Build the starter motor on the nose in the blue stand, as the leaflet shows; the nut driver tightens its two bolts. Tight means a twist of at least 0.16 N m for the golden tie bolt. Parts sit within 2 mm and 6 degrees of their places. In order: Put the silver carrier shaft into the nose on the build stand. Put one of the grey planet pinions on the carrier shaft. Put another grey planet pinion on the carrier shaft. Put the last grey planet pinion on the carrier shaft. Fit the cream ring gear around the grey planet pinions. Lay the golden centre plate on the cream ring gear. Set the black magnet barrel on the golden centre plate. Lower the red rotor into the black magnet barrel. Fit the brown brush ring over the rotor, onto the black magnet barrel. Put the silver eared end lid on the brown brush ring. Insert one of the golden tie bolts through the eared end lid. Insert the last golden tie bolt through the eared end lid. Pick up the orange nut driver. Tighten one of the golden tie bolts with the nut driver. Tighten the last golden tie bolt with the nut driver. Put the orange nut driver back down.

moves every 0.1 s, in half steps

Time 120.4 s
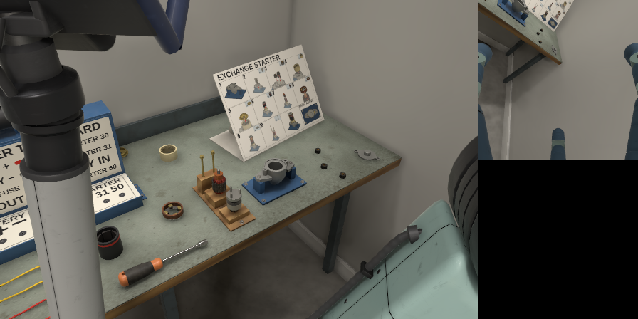C536 R593615322489519598591462518142t500418647i571541647m429541647e547541289

hold
R500496500
R500484500e498484499
R500470500e501468498
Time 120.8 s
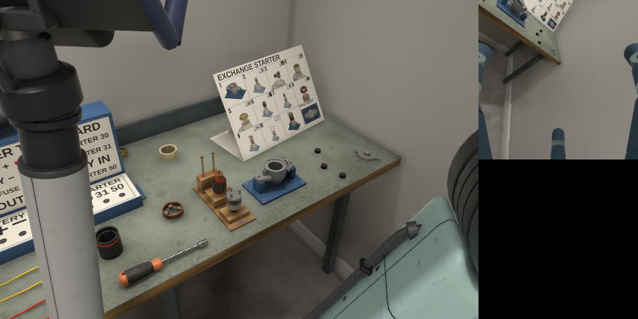C536 R592612322489519598591462518142t500418647i571541647m429541647e546540289

R502456501e499458498
R501448502e494456500
R499448502e494454500
R500452500e499454498
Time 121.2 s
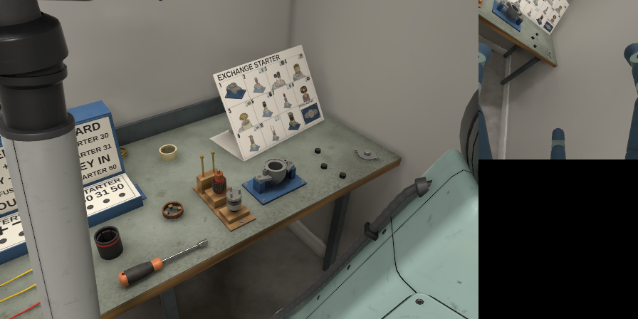C536 R592601322489519598591462518142t500418647i571541647m429541647e545530288

R502454501e501454496
R502458501e504454495
R499458502e504454495
R499458502e504454495
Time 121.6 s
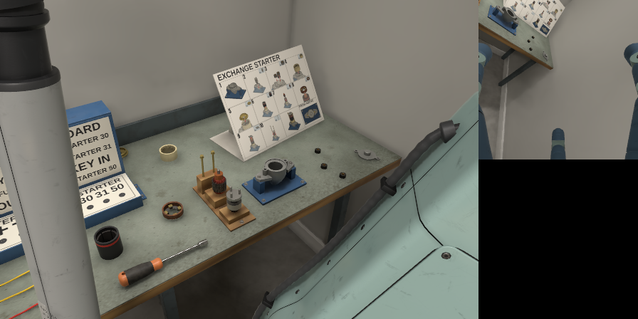C536 R593592323489519598591462518142t500418647i571541647m429541647e545520288

R500460500e506454493
R500468500e512456489
R499480498e514462488
R499496498
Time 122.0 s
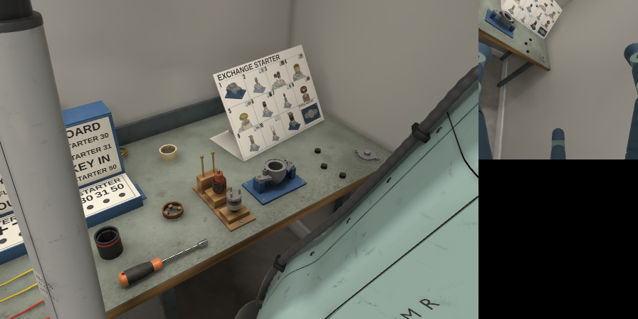C536 R593585323489519598591462518142t500418647i571541647m429541647e547510286

hold
hold
hold
hold
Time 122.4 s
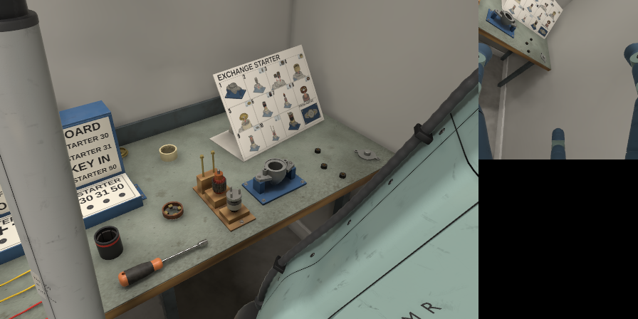C536 R592586322489519598591462518142t500418647i571541647m429541647e547510285

hold
B502501505
B504502513
B507503522
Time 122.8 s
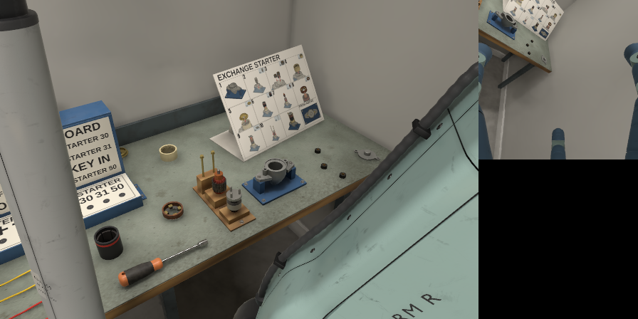C536 R592586325486519597590462520142t500418647i571541647m429541647e547510287

B510505531
B513506539
R499500502 B515507547
B516509553
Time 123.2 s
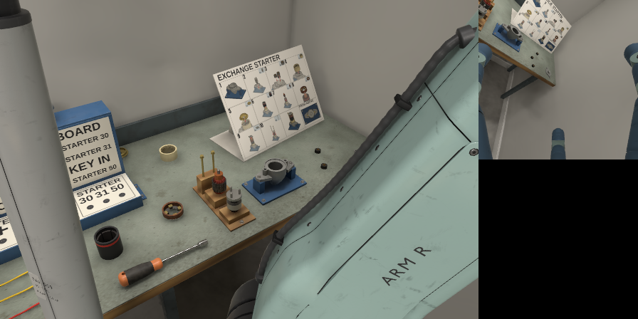C536 R588586342474519595587462531142t500418647i571541647m429541647e548510297

B518510560
B521511566
B522512572
B523513574
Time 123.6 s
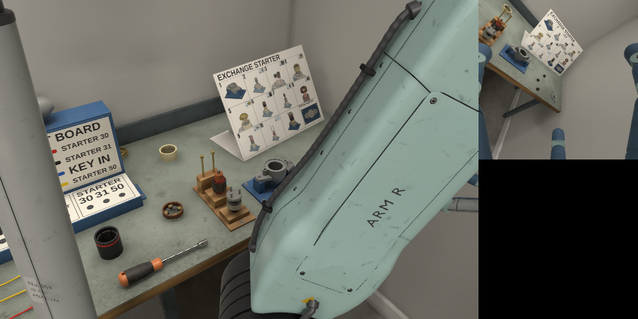C536 R576586367456519588579462548142t500418647i571541647m429541647e547510314

B524513579
B525514581
B525514581
B525514582
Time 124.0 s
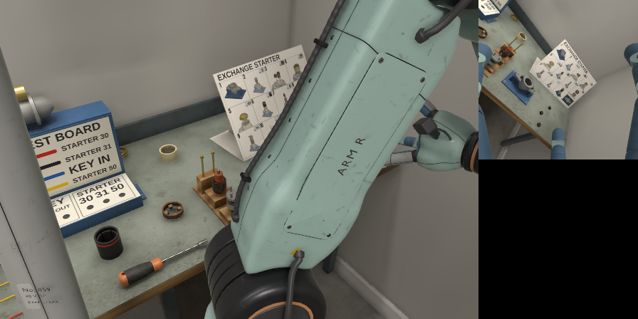C536 R557586392436519574565462566142t500418647i571541647m429541647e541510334

B525514582
B525514581
B524513577
B523512574
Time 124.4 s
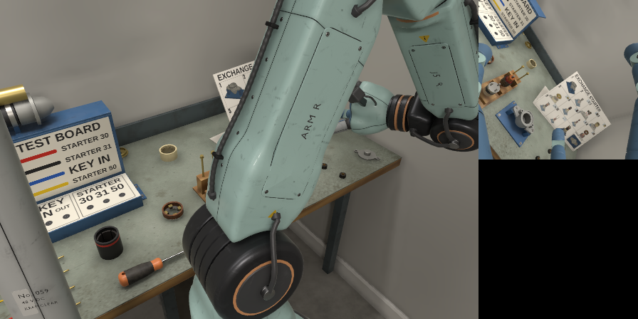C536 R531586413420519557547462580142t500418647i571541647m429541647e530510352

B521512570
B519511564
B518510559
B517508553
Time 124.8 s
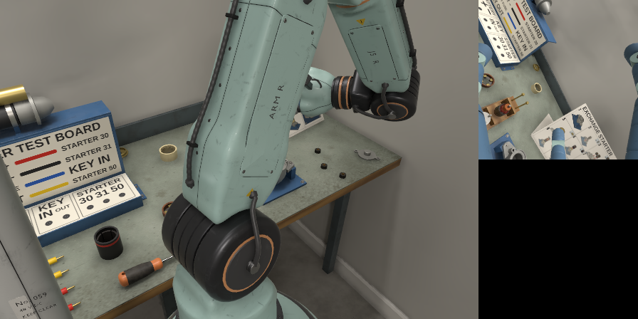C536 R511586423411519542533462586142t500418647i571541647m429541647e518510365

B514507544
B511506536
B509504528
B506503521
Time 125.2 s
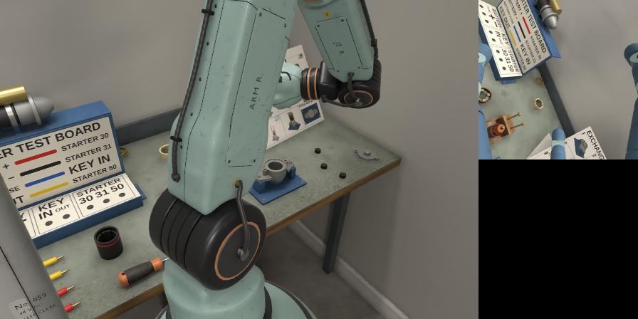C536 R495586428407519531522462590142t500418647i571541647m429541647e510510371

B504502512
hold
hold
hold
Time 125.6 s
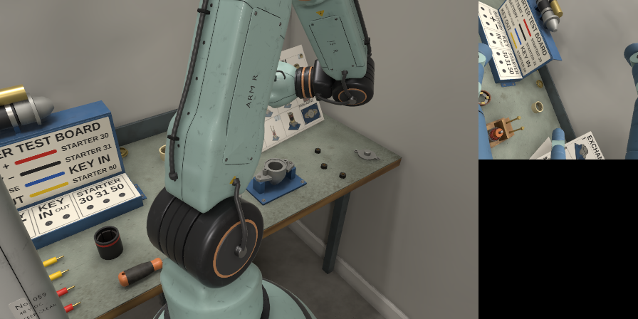C536 R493586428406519529521462590142t500418647i571541647m429541647e509510372

hold
hold
R501514504499500489500t500503500i497498500m503498500
R502530507500498479500t500512500i490494500m510494500
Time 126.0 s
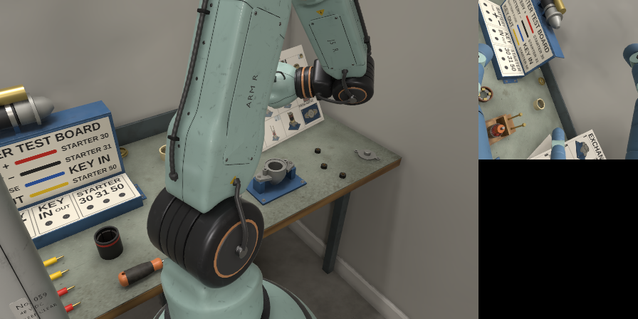C536 R494588429407524529518461590142t500420647i569539647m431539647e508510372

R503546509500496466500i490494500m510494500
R504558514498496458500t500510499i491495499m509495499
R501566517496494449500t500506500i491495500m509495500
R501572517496492444500t500505500i490495500m510495500
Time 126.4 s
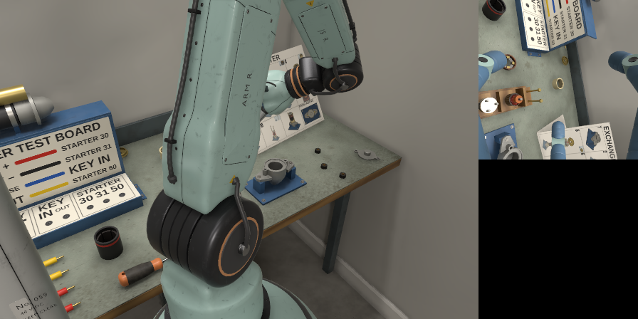C536 R494602432419553525501459591114t500433647i556532647m444532647e504509371

R503576518496492443500t500505500i490494500m510494500
R503578520496490443500t500507500i490494500m510494500
R503576520494488444500t500508500i490494500m510494500
R501578517492488443500t500508500i490494500m510494500
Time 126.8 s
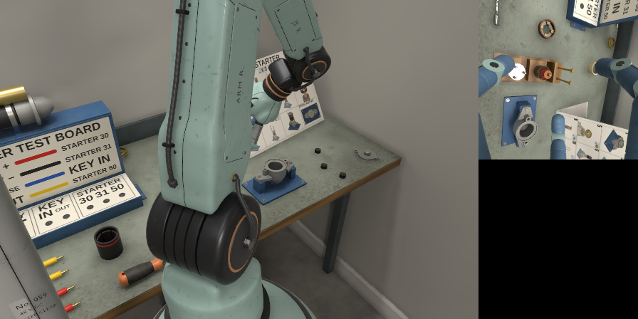C536 R496620436446582516477467591089t500442647i543525647m457525647e498508372

R499578516491488445500t500508500i490494500m510494500
R499576516491486447500t500509500i490494500m510494500
R502568515489486453500t500509500i495497500m505498500
R500560513489488459500t500511500i495497500m505497500
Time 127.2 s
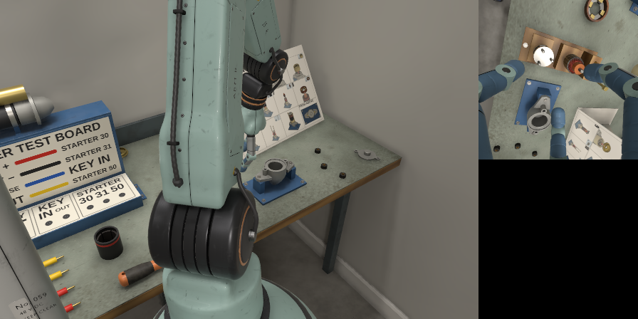C536 R497636439478597506458485590067t500453647i534519647m466520647e493511379

R499552510492490464500t500512500
R498544508494492471500t500503500i494497499m506497499
R499534504494494477500t500510497i485491495m515491495
R499524502496496484500t500504499i496498499m504498499
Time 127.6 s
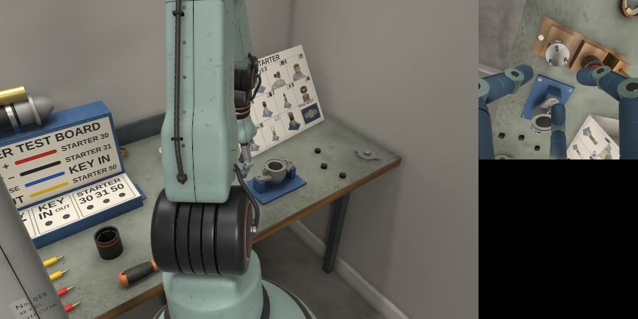C536 R497645440498600500452499587044t500464645i524514645m476514645e489515387

R499512502498498491500t500503500i504503501m496502501
hold
R501500498t500499501
hold
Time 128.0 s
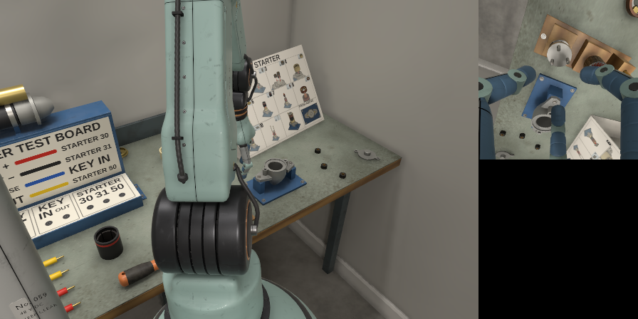C536 R497646440500600500451500587054t500464646i530518646m470517646e489515388

Ri501500500
hold
R498508499
R497522497
R495538494
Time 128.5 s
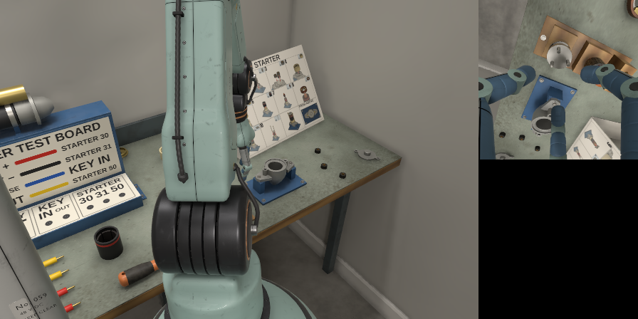C536 R497648440500600500451500587055t500464647i531518646m469518646e489516389

R495552494
R495558494
R495554494
R497548497
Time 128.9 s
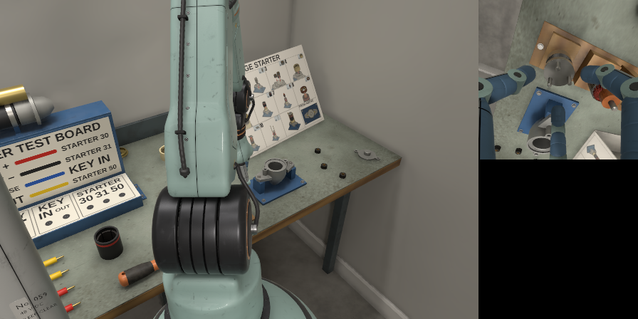C536 R496660438500600500451500587055t500464647i531518646m469518646e489522397

R498540499
R500530500
R501522498
R501514498
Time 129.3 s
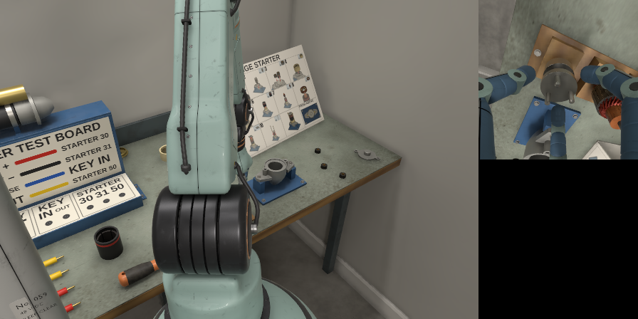C536 R496667438500600500451500587055t500464647i531518646m469518646e489526402

hold
hold
hold
Rt500505500i496498500m504498500
hold
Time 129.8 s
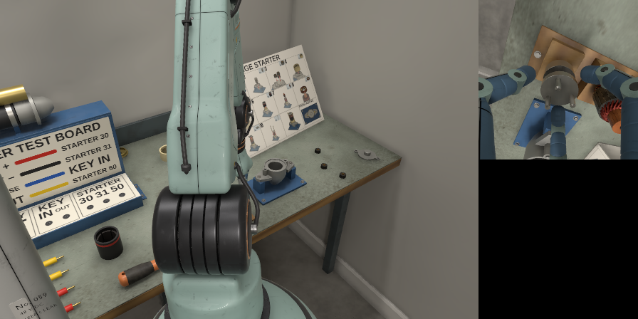C536 R496667438500600500451500587053t500465647i530518646m470517647e489527403

Rt500505500i496498500m504498500
Rt500505500i496498500m504498500
Rt500505500i496498500m504498500
Rt500505500i496498500m504498500
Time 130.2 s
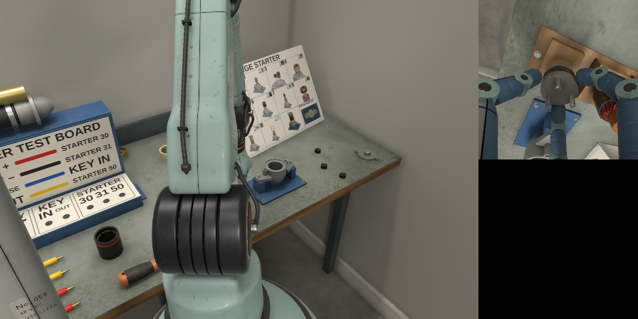C536 R496667438500600500451500587041t500472647i525515646m475515647e489527403

Rt500505500i496497500m504497500
Rt500501500i499499500m501499500
Rt500508496i489493495m511493495
Rt500517492i479488489m522487489
Rt500523489i472484484m528484483
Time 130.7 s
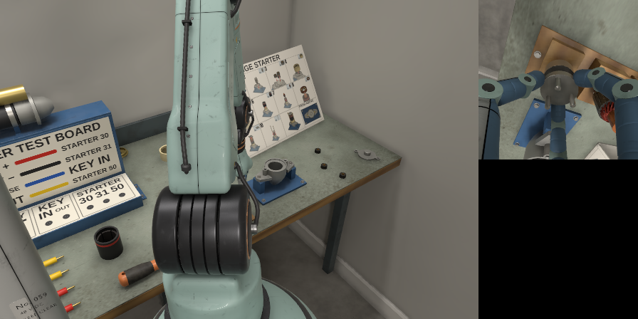C536 R496668438500600500451500587035t500475646i523513646m477513646e489527403

Rt500521490
R499490502m527485484
R499472502
R500450500
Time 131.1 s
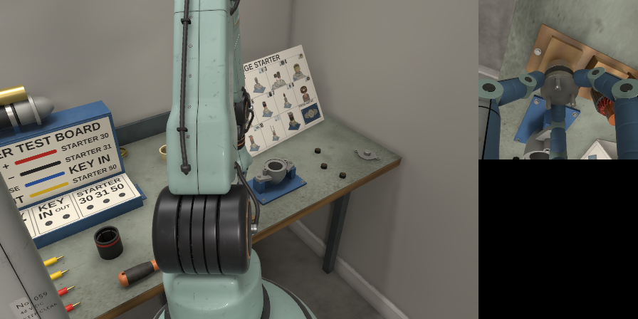C536 R496664438500600500451500587035t500476646i523513646m477513646e489525401

R502430501
R514420515
R536422540
R556436558
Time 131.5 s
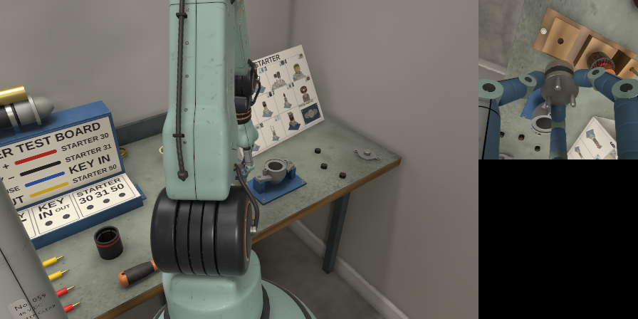C536 R500649442500600500451500587035t500476646i523513646m477513646e490518392

R563452569
R568462574
R568472574500498500500
R565482569i472486484
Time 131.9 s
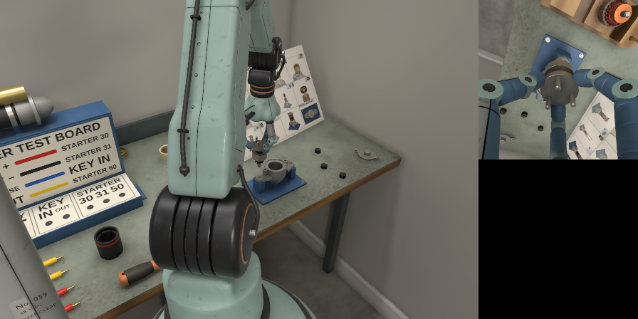C536 R516640460500600499450500587035t500476646i523513646m477513646e496521396

R558492563
R547504552
R537516542
R525524528
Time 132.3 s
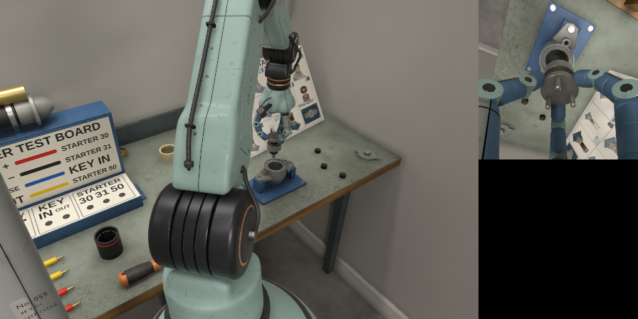C536 R525642471500600499450500587035t500476646i523513646m477513646e502529404

R513526512
R503518503
R498506499502500501500
hold
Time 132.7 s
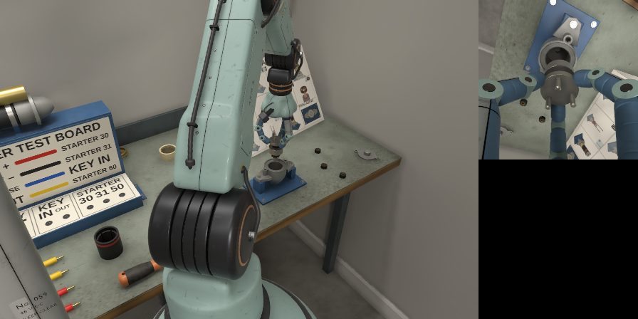C536 R526646472499600500450500587035t500476646i523513646m477513646e504532407

hold
hold
R501510498500502500500
R501522496500506500500
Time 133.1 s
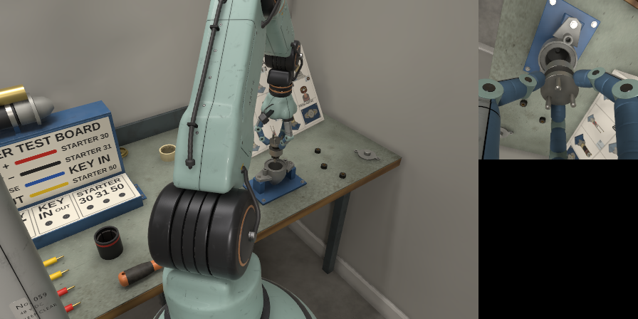C536 R526648472499600500451500587035t500476646i523513646m477513646e504532407

R503530497
R502532499
R501532498500502500500
R500524500
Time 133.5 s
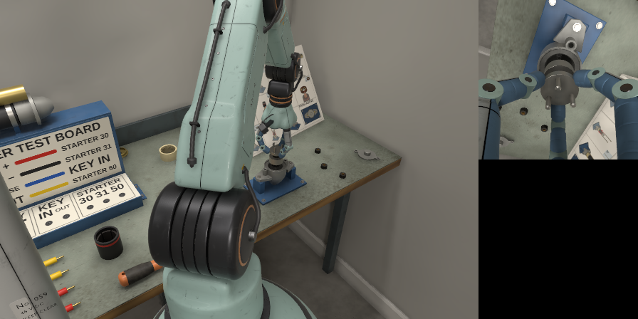C536 R526655471499600500453500589035t500476646i523513646m477513646e505535410

R500518500
R500512500
R500506500
hold
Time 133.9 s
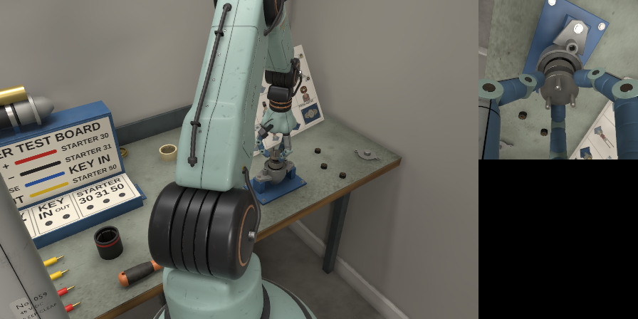C536 R526658471499600500453500589035t500476646i523513646m477513646e505537411

hold
Ri472487484
hold
R498498499
R498502499
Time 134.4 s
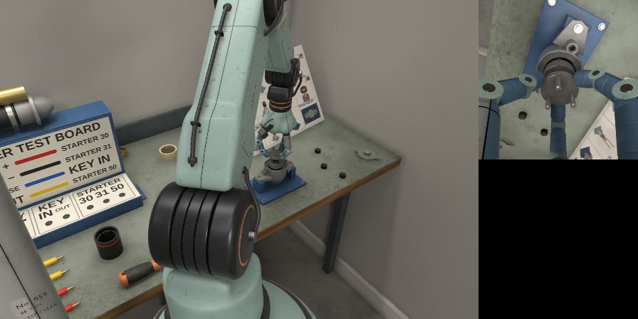C536 R526658471499600500453500589035t500476646i523514646m477513646e505537411

R500504500
R500508500m528486484
R500508500
R500508500
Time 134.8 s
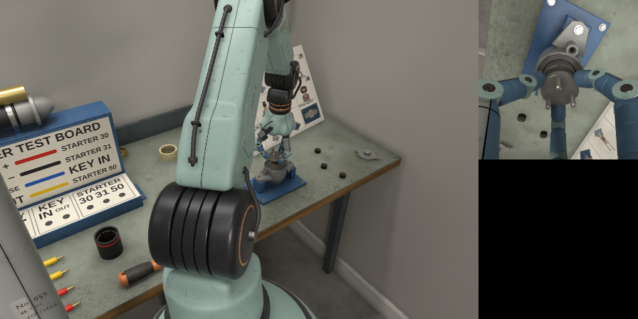C536 R526659471499600500453500589035t500476646i523514646m477513646e505538412

R500506500
R500506500
R500508500
R500508500
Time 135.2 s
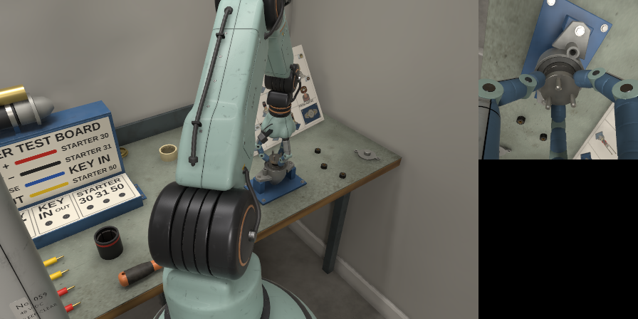C536 R526662471499600500453500589035t500476646i523514646m477513646e506540413

R500508500
R500508500
R500508500
R501506498
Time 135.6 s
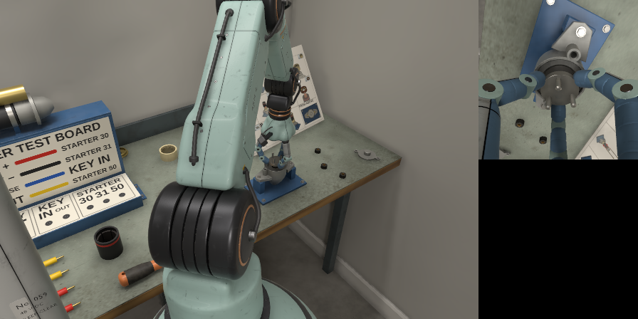C536 R526664472499600500453500589035t500476646i523514646m477513646e506541414

R499506498
R500506500
R500504500
hold
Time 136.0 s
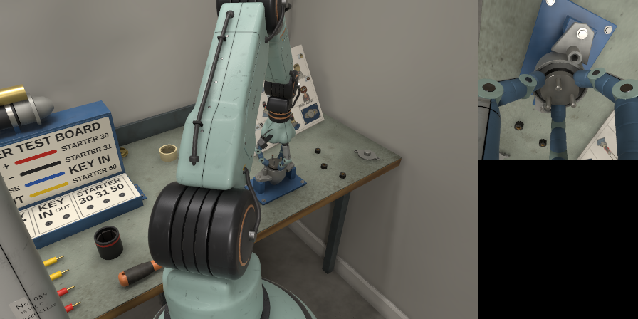C536 R526665472499600500453500589035t500476645i523514646m477513646e506542414

hold
Rt500510496i485493494m515493494
R500496500t500499500i499500500m501500500
R500492500t500498500i502501500m498501500
R500486500t500496500i503502500m497501500
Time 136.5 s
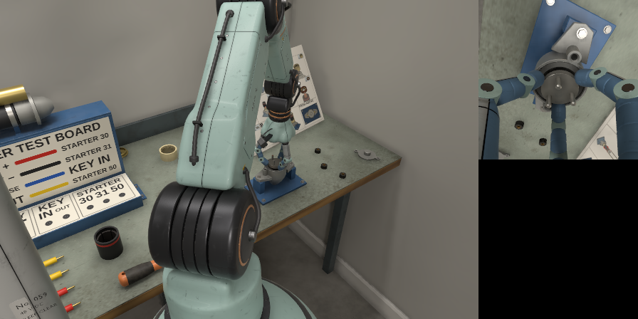C536 R526664471499600500453500589040t500474646i525515646m475515647e506541414

R500478500
R500474500
R500470500t500498500i501500500
R502466501502500499500t500497501m499501500
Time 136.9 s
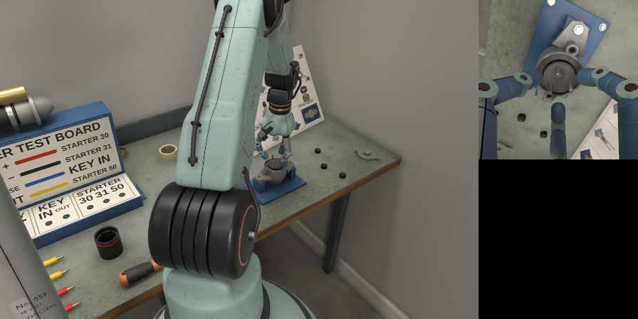C536 R526658472500600501453499589044t500471646i526516646m474515646e505538412

R519462499507500496500i501500500
R538460499512500495500
R550464500514500494500
R552472501512500493500
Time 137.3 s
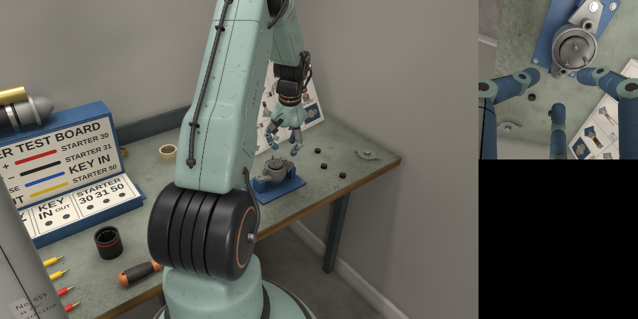C536 R535650472503599510453493588046t500469647i527516646m473516646e507532406

R546480501510500495500
R539486503510500495500
R521492500
R506498500
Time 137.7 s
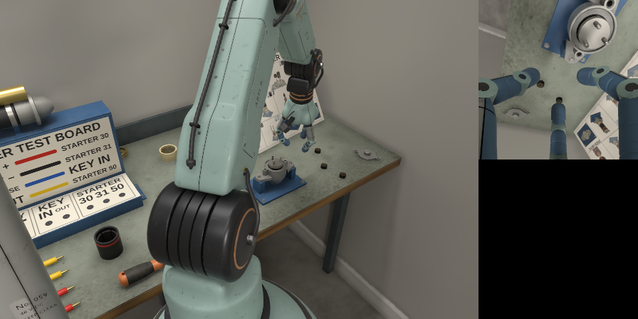C536 R541648472506599515453490588046t500469647i527516646m473516646e509530404

hold
hold
hold
B503496500
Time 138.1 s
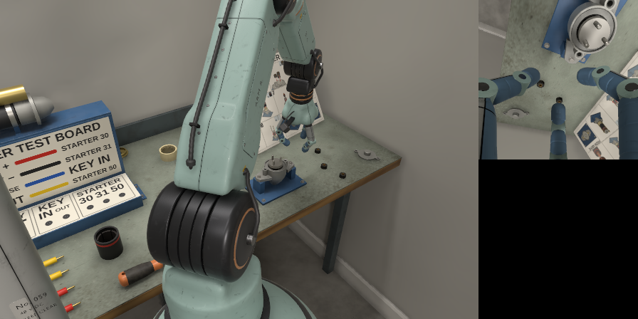C536 R541648472506599515453490588046t500469647i527516646m473516646e509530404

B508490500
B514483500
B520477500
B525472501
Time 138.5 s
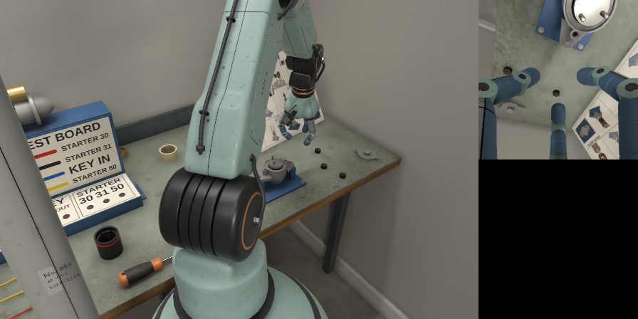C536 R544648482506599515453490588046t500469647i527516646m473516646e512530412

B527469501
B528467501
B529466501
B528468500
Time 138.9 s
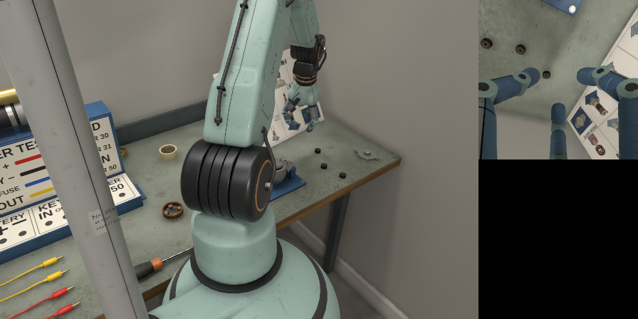C536 R549648501506599515453490588046t500469647i527516646m473516646e516530430

B525471500
B521476501
B516481501
B510487500
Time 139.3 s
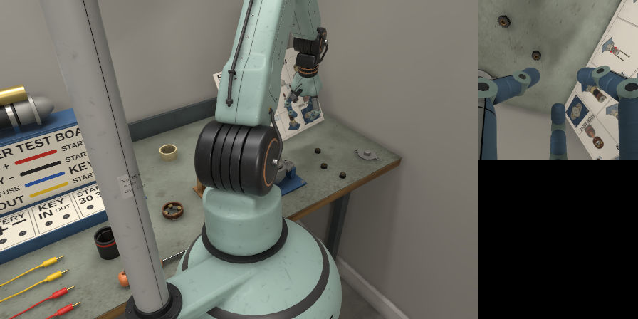C536 R552648514506599515453490588046t500469647i527516646m473516646e520530444

B505494500
hold
hold
hold
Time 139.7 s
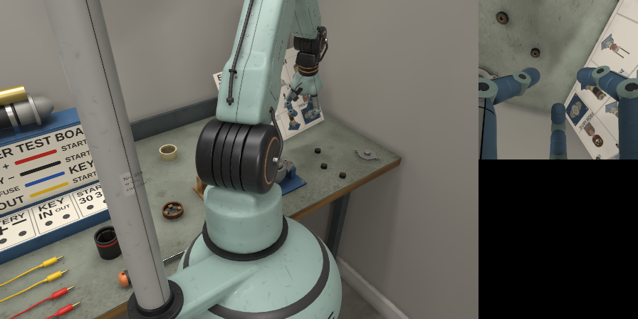C536 R552648515506599515453490587046t500469647i527516646m473516646e520530446

hold
hold
hold
hold
R511516499498500501500t500505500i496498500m504497500
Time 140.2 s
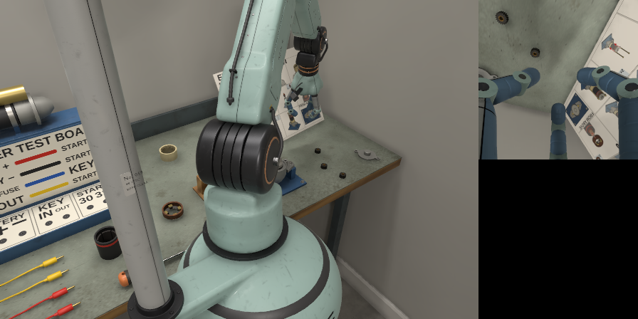C536 R552648515506599515453490587046t500469647i527516646m473516646e520530446

R525534501495500503500
R537554503493500504500t500505500i496498500
R544566500491500503500t500503500i496497500m504498500
R544572500488500505500t500506498i493496498m507496498
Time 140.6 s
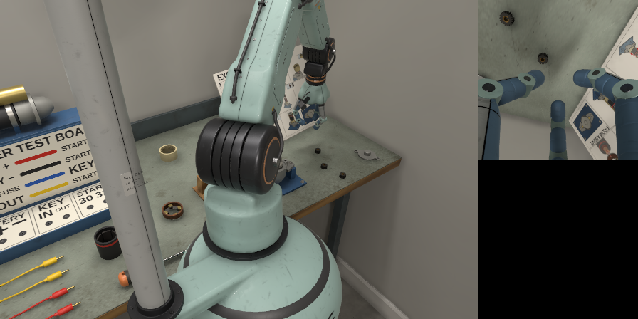C536 R559659515504600509453494588036t500475647i523513646m477513646e527539452

R539568501491502503500t500501500i498499500m502499500
R532562499491502503500t500506498i493496497m507496497
R523552501493500502500t500498501i502501501m498501501
R515542500496500501500t500498501i502501501m498501501
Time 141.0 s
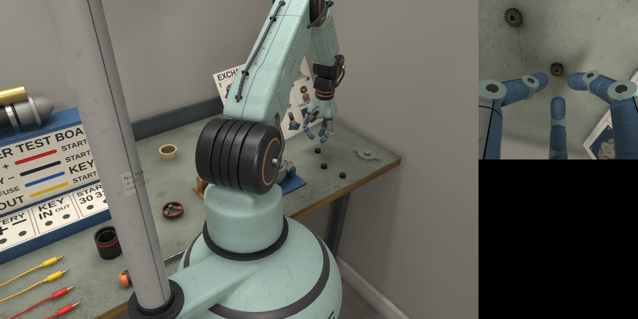C536 R566672515501600502454499589024t500479645i517510645m483510645e534552458

R508530500498500501500
R502514499498500501500
hold
R500500500
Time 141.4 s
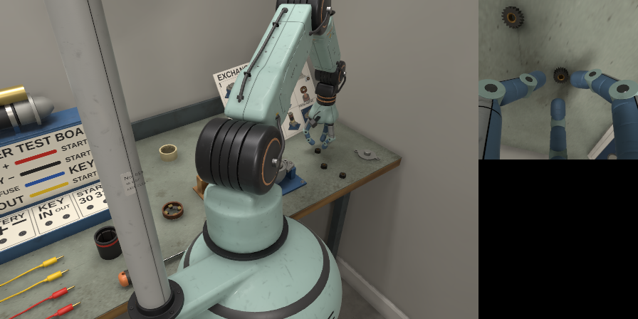C536 R567676515500600500454500589031t500476647i520512646m480512646e535556460

hold
R500502500
R499514502
R498526506
R498530506
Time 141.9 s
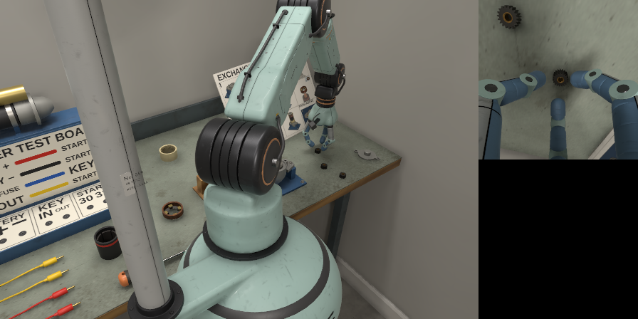C536 R567679516500600500454500589031t500476647i520512646m480512646e535558461

R499528504502500499500
R499522502
R500516500
hold
